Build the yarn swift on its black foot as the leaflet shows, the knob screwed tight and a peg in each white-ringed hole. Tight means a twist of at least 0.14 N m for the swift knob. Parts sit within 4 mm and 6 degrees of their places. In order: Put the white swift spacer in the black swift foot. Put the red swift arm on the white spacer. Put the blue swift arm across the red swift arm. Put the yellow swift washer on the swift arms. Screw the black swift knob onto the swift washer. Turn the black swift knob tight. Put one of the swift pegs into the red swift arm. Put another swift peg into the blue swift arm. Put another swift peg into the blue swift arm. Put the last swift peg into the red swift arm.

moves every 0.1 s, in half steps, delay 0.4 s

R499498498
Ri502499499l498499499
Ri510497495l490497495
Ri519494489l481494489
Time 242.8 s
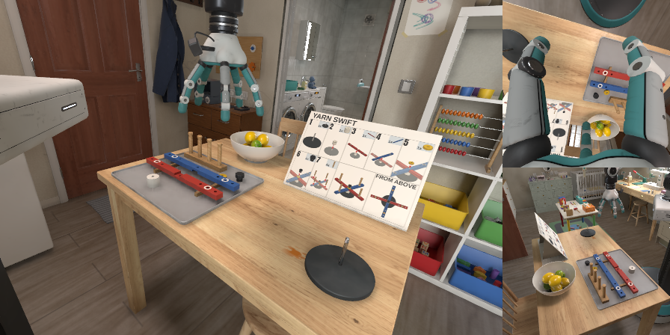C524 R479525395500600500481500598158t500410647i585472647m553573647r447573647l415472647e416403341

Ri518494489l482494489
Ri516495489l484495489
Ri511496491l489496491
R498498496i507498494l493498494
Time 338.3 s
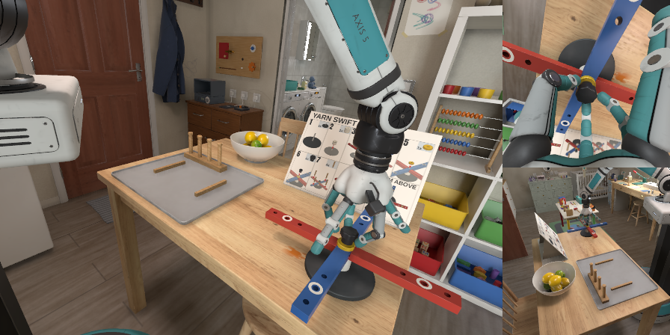C524 R552577354500600500447500585039t500472647i612463629m517522647r484522647l389464631e480443345

R497498499500428500500
R497498499500470500500
hold
hold
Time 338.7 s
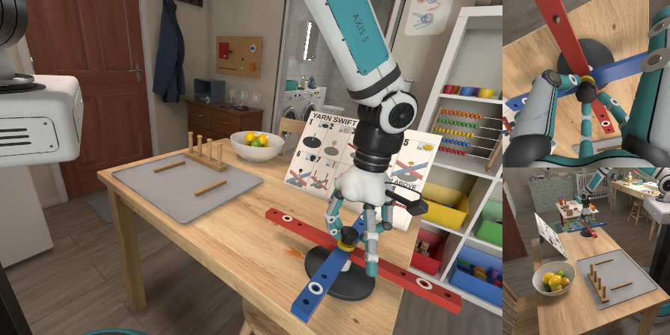C524 R552577354500600499403500523039t500472647i612463629m517522647r484522647l389464631e480443345

Rt500503500m498498500r501498500l499499498
Rt500505500m496495500r503496500
R498498501502502499500t500505500r503496500
R498498501502504499500t500505500m496495500r503496500l497499497
R499498498500506500500t500503499m498497499r501498499
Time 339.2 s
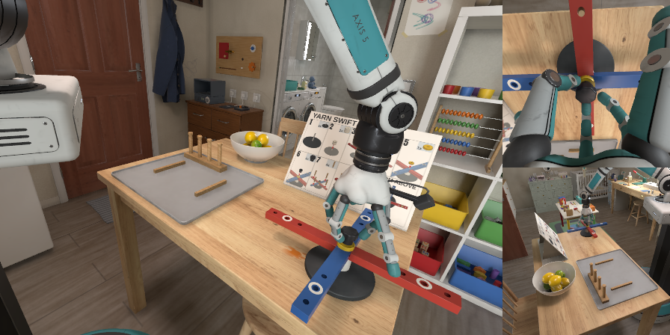C524 R552577354499600499400500509039t500473647i612463629m516522647r484522647l389464631e480443345

R499500498500514500500t500508496i497501503m495493496r504494497l498500498
R498500501500546500500t500513493i494502505m492490493r507490494l502501502
R498498501500580500500t500514492i494502505m491489492r507489493l505502504
R499498498500596500500i494502505l505502504
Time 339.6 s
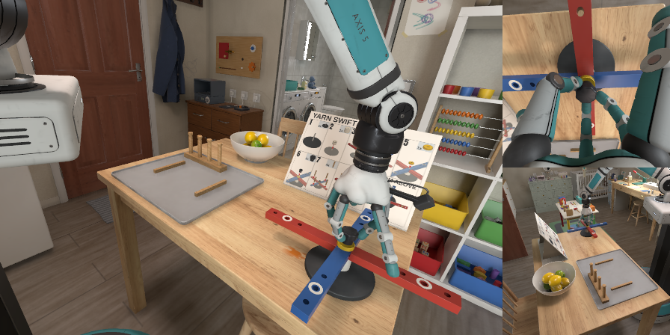C524 R552577354500600500401500512032t500476648i612463629m514519648r486520647l391464632e480443345

R499498498499602498500t500513493i494502505m491490493r506490494l505502504
R498498501499604498500i494502504l506502504
R498496501500604500500i494502504
R499496498500604500500i494502504
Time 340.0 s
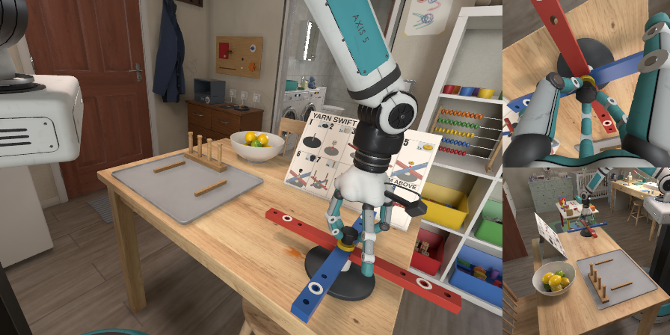C524 R552577354499600500420500560030t500478646i606465635m514518647r487519646l396466637e480443345

R499498498500604500500i493502504m492490494l504501502
R500496500500604500500i493502504l504501502
R499496498500604500500i494502503l505501502
R499498498500604500500i495502503m491490494l505501502
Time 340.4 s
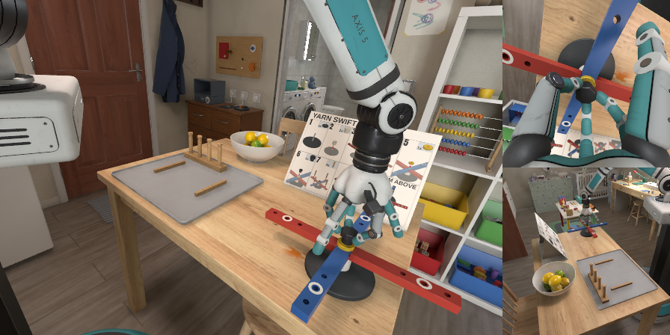C524 R552577354500600500487500599030t500478646i599468640m514518647r487519646l402468641e480443345

R499498498499604498500l505502502
R499496498499604498500
R499498498500604500500
R499498498500604500500
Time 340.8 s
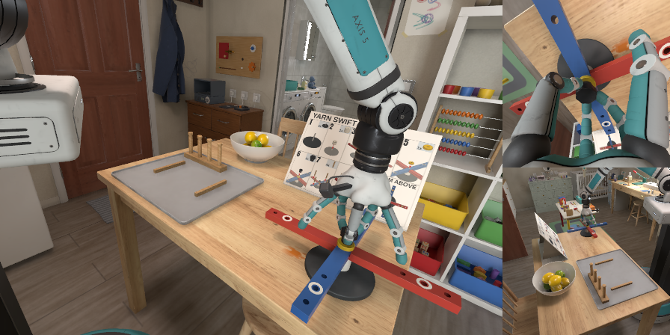C524 R552578354499600500562500578030t500478646i592470644m514518647r487519646l408470643e480443345

R499496498500604500500
R499498498500602500500
R499498498499602498500
R497496499499604498500
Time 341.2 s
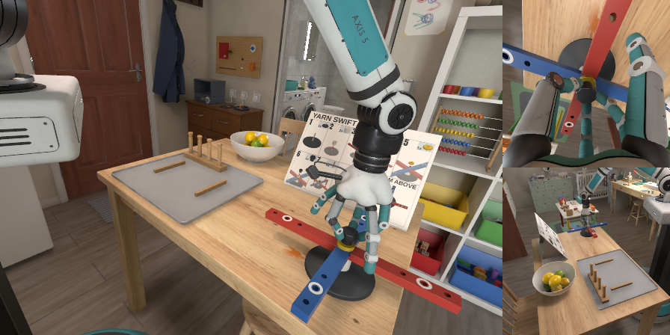C524 R552578354500600500599500510030t500477646i590471645m514518647r487519646l410471644e480443345

R497498499500604500500
R499498498500604500500
R499498498500604500500
R497498499499604498500
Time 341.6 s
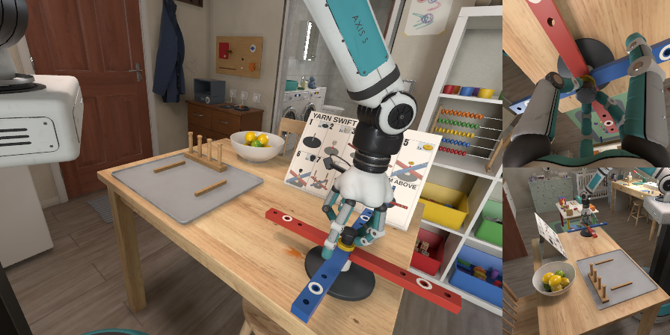C524 R552578354500600499577500436030t500477646i590471645m514518647r487519646l410471644e480443345

R497498499499604498500
R497498499500604500500
R497498499500604500500
R497498499500604500500
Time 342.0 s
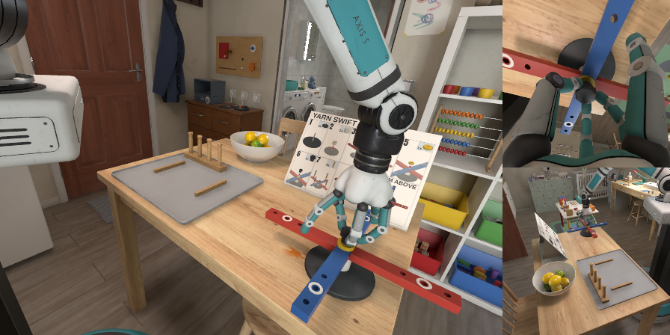C524 R552578354500600500508500400030t500477646i590471645m514518647r487519646l410471644e480443345

R497498499500604500500
R497498499499602498500
R497498499499572498500
R498498501500530500500
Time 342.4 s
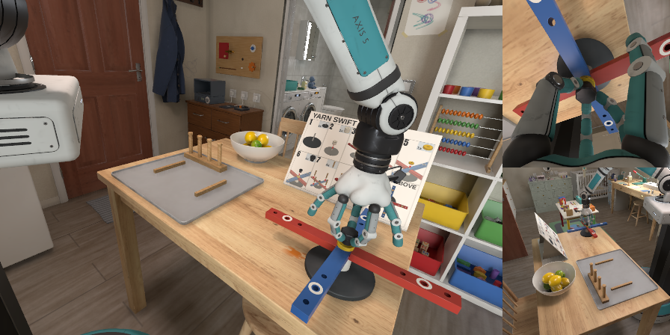C524 R552578354500600500442500418030t500477646i590471645m514518647r487519646l410471644e480443345

hold
hold
Rt500509496m494494496r503493497
R497496499500498500500t500502499m499498499r501498499
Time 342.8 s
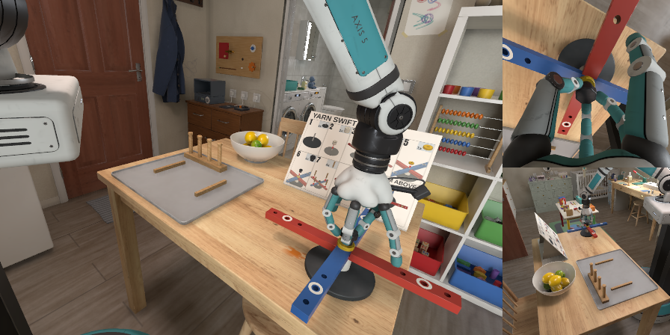C524 R552578354500600500405500468030t500477646i590471645m514518647r487519646l410471644e480443345

Rt500499500m500501500r500501500
R499498498500490500500r500501500
R500498500500456500500t500500499m500501500r500501500
R498498501500422500500t500499500m501500500r500501500
R497498499500406500500t500497500i502499499m503502500r499502500l498499499
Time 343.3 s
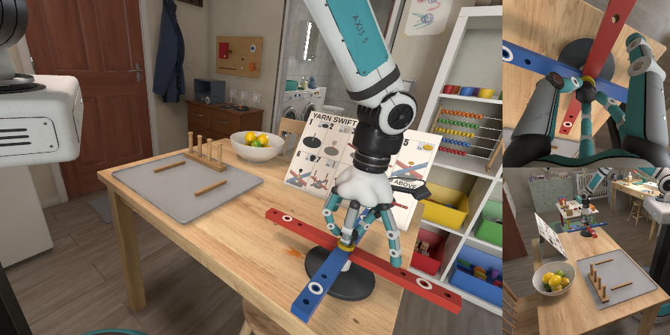C524 R552578354500600500406500467032t500476647i590471645m514519647r486520646l410471644e480443345

R499498498500402500500m503502499
R499498498500400500500t500499500i504499498l496499498
R497498499500400500500i512496493m500501500l488496493
R497496499501402502500t500499500i513496492r499500500l485495491
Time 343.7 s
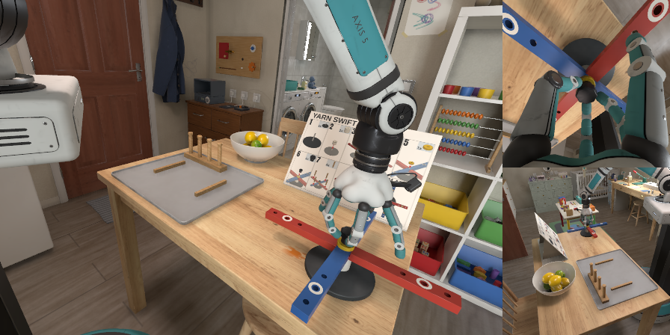C524 R552578354500600499434499425035t500474646i590471645m515521647r485521647l410471644e480443345

R497496499501402502500t500499500i512496492l488496492
R499498498502400499500i509497493l490497493
R500498500502400499500i508498494l492498494
R498498501500400500500i504499496
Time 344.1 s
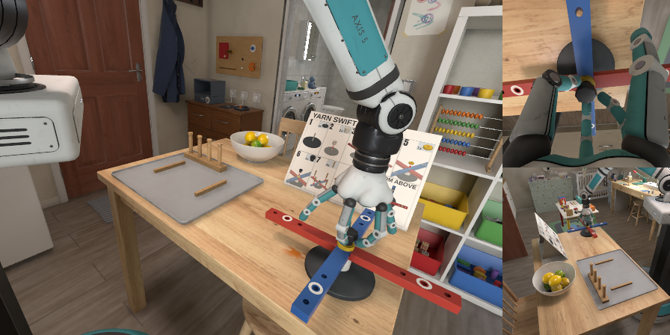C524 R552577354500600499504499400039t500473646i600467639m517523647r484522647l399467638e480443345

R497498499500408500500i504499496l498499498
R497498499500444500500
R499498498500480500500i502499498
hold
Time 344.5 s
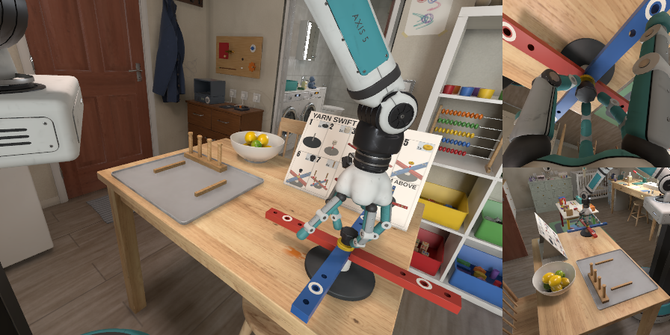C524 R552577354500600500572500431039t500472646i610465632m516523647r484522647l388464630e480443345

Rl499500498
Rt500501500m499498500r501499500
Rt500504500m497496500r503496500
Rt500504500m497496500
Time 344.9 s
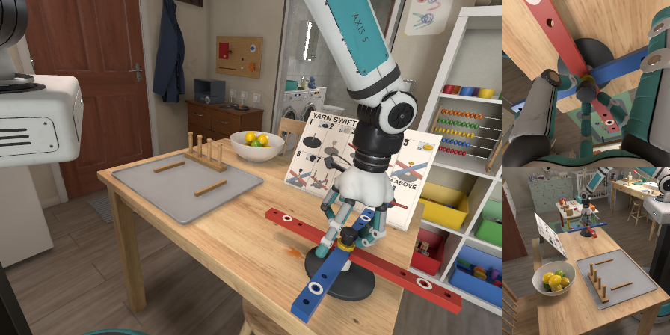C524 R552577354500600500587500452039t500472646i612464630m516522647r484522647l389464630e480443345

Rt500504500m497496500r503496500
Rt500499500m499499500r503496500
Rt500509496i498500502m495493496r505493496l497499497
Rt500519490i495502504m490486491r510486491l500499500
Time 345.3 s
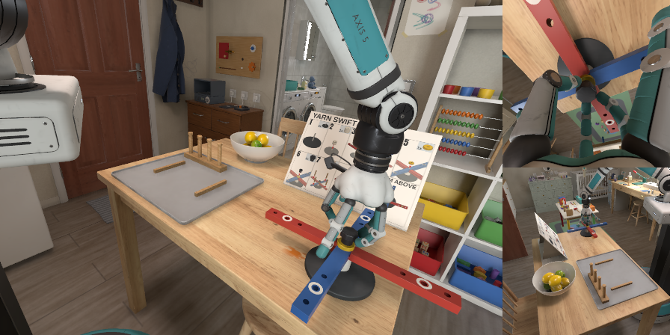C524 R552577354500600500587500451033t500475647i612464629m514520647r486520647l391465633e480443345

Rt500523487i494502505m488483488r512484488l503501503
R498498501500508500500t500518490i494502505m490486491r509487491l505502504
R498498501500544500500t500517491i494502505l506502505
R498498501500582500500i494502505l505502504
R498498501500598500500t500518490i494502504r510486491l505501503
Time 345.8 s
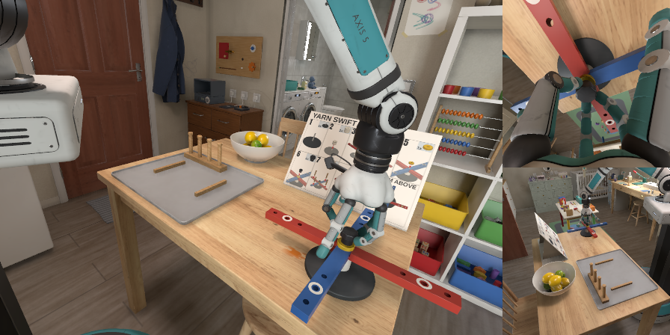C524 R552577354500600500587500451029t500477646i608465633m513518646r487518646l392465634e480443345

R497498499499600498500t500521488i494502504m489484489r511484489l503501502
R498498501499602498500t500523486i493502504m487482487r513482487
R500498500500602500500t500524485i493502504m487481487r513481487l503501502
R500498500500600500500i494502503
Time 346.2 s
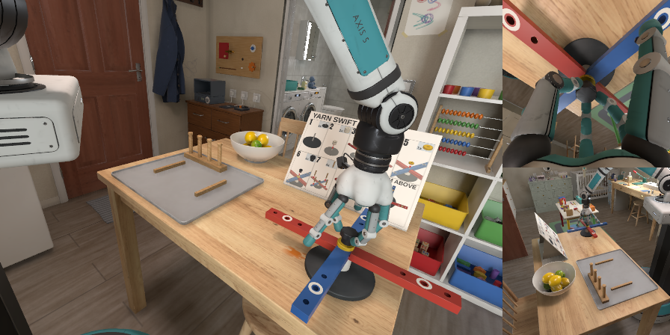C524 R552577354499600500559500420029t500477646i602467638m513518646r487518646l398467639e480443345

R500498500500598500500t500523486i495502503
R499498498499578498500
R499496498499558498500
R500496500500550500500
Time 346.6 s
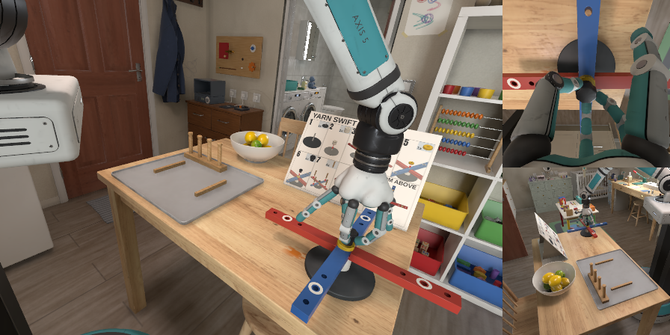C524 R552578354499600500477500403028t500478645i593470643m513518646r487518646l402468641e480443345

R502498499500548500500m484483487r510480487l501500500
R501496497499548498500
R501496497499544498500m482484486r508479487l502501501
R501498497502528499500l503501502
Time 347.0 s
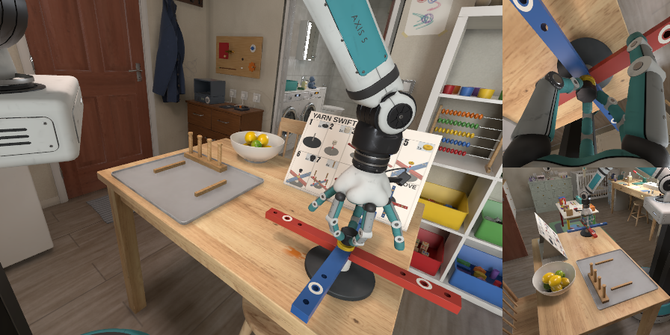C524 R552578354499600500433499426028t500478645i590471645m516517646r490519646l403469642e480443345

hold
Rm479485487r505478488
hold
Rt501518490m482486489r506480489
